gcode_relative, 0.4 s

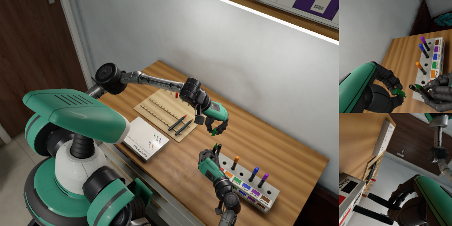R 495 -257 133, 89 40 -23, -39 92 9, 8, tips 15 35 125, 23 58 126, 6 59 125, -11 43 56, -22 42 51. L 521 -225 237, 0 1 -100, -74 67 1, 6, tips 15 -37 125, 24 -59 126, 6 -56 125, -10 -43 56, -22 -42 51. Base. Camera -3 -497 970, 48 46 -75, 71 -71 2

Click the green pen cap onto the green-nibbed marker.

T1 G91 G1 X1.8 Y-1.4 Z-4.2 A-0.3 B-3.3 C0.9 S0.0
T2 G91 G1 X-7.8 Y-7.1 Z5.1 A-0.2 B0.1 C-0.8 S0.0
